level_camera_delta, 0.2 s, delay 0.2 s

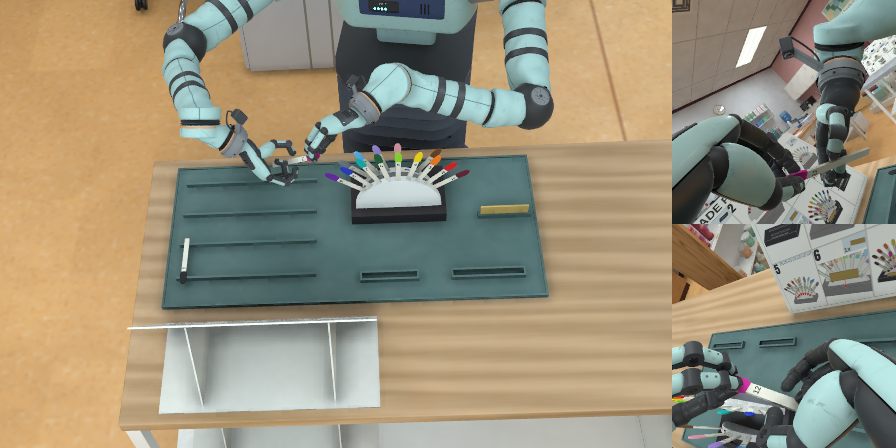R -155 1375 1112, 89 27 36, 10 65 -75, 10, tips 15 23 91, 15 55 92, 6 37 61. L -120 1348 1102, -52 78 -36, 56 62 55, 0, tips 14 -35 104, 18 -46 103, 4 -46 102. Base. Camera 1605, -5 82 57, 100 6 0

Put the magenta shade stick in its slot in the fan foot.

R475492492501502503501t500500500i500500500m500500500 L501500501500500499500t501495498i500502499m500502499 B500500500
